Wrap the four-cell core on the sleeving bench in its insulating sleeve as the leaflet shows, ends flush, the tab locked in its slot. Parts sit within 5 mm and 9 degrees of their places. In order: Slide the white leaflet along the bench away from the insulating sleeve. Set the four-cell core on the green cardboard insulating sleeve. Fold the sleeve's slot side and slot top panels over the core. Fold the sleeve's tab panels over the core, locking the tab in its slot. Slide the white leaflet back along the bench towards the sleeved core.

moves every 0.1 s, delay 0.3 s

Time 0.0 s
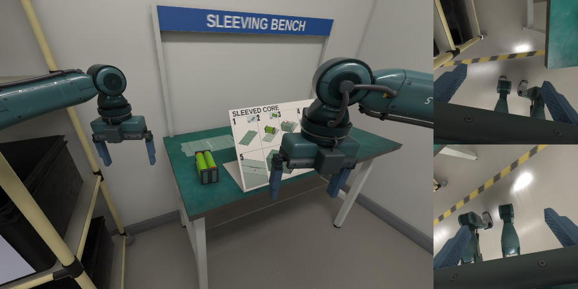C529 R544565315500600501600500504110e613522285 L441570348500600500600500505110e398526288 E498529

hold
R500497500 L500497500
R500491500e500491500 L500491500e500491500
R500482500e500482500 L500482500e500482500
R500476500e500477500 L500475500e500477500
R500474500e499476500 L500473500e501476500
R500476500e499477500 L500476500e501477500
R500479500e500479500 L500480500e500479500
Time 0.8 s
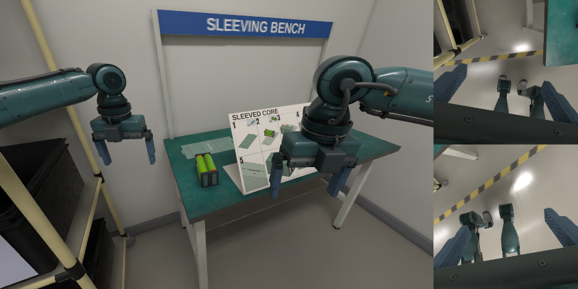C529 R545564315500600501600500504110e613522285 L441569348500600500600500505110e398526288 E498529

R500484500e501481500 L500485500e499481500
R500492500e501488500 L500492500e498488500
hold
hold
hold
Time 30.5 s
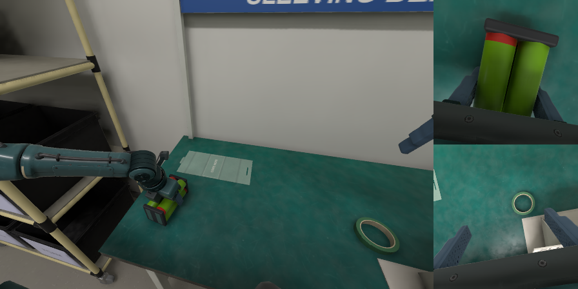C537 R600547308510592537597500475110e634525230 L462624342511596527593500463066e392545300 E515536

L525475529501498500500
L529482534501498500500
L530491537501498500500
L531493538501497499500e539500524
L531495537500497500500e541499522
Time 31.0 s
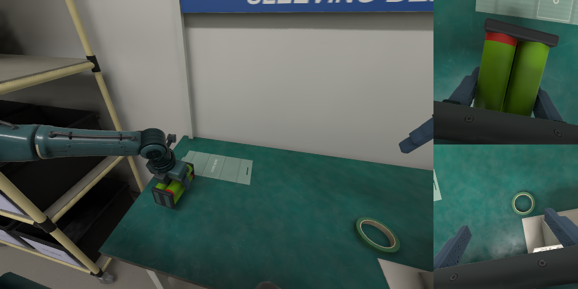C536 R600546309510592538597500475110e633525230 L471613354510596527594500466066e402541309 E515536

L532494538501498500500e541500519
L532495538501498500500e544502517
L531496537501497499500e545505514
L529499534501497499500e544506511
L525503529501498500500e541508507
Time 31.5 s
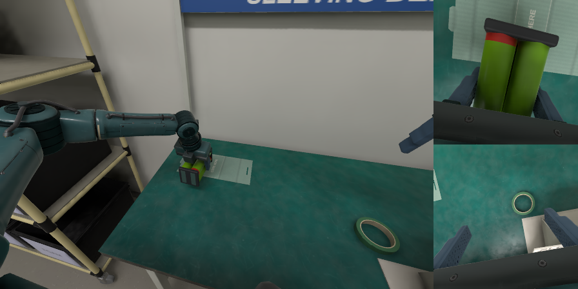C537 R600546308510592537597500475110e633525230 L487612374508596527595500470066e424542320 E515536

L519507522501498500500e534510504
L512509514e524509502
L505509507e512507500
L501506503e505504500
hold
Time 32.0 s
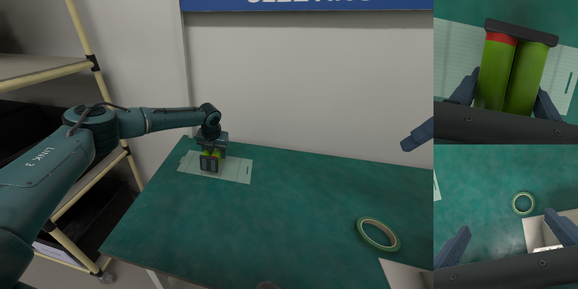C537 R600546308510592538597500475110e633525230 L500616389508596528597500475066e444547323 E515536

hold
hold
L499496499
L499496499
L497497500500499500500
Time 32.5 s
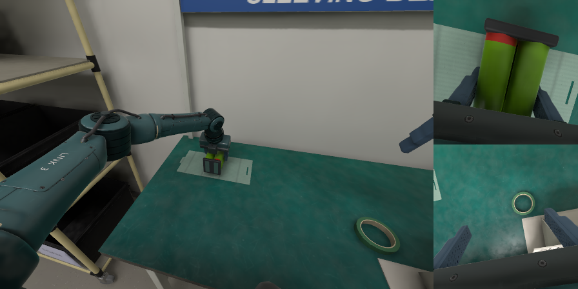C537 R600546308510592537597500475110e633525230 L501620390508596528597500475066e445549323 E515536

L496498500
L495499501
L496500500
L497500500500499500500
L499501499
L500501499
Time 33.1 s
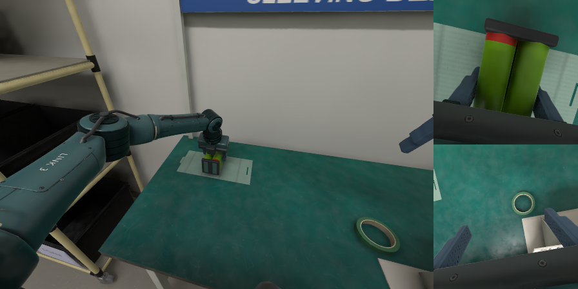C537 R600546308510592537597500475110e633525230 L499621391507596528597500476066e444550323 E515536

L501502499
L501500500
L500499499
L500498499
L500499499
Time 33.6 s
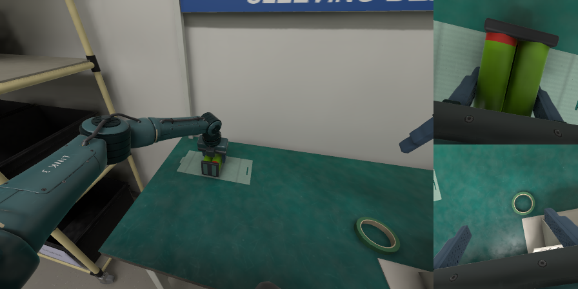C537 R600546308510592537597500475110e633525230 L499624391507596528597500476066e445551323 E515536

L500499499
L500499498
L500500498
L500496499
hold
hold
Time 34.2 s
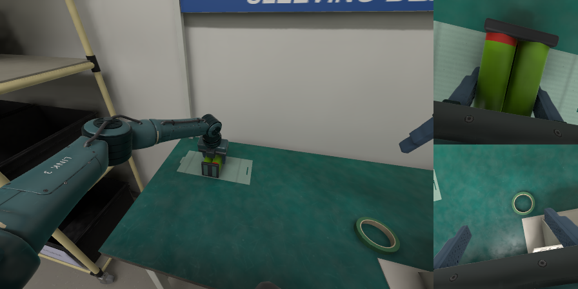C536 R600546309510592538597500475110e633525230 L499625391507596529597500476066e445552323 E515536

hold
hold
hold
L500499499500500500529
hold
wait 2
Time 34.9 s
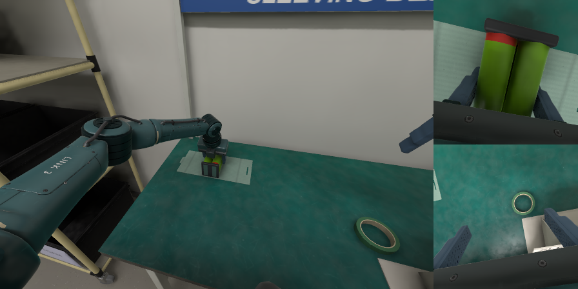C536 R600546309510592538597500475110e633525230 L499624392507595529597500476073e445552323 E515536

hold
hold
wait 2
R496503504500499500496 L500495500
R491508510500499500485 L500488500
R484515518500498500500 L499477500
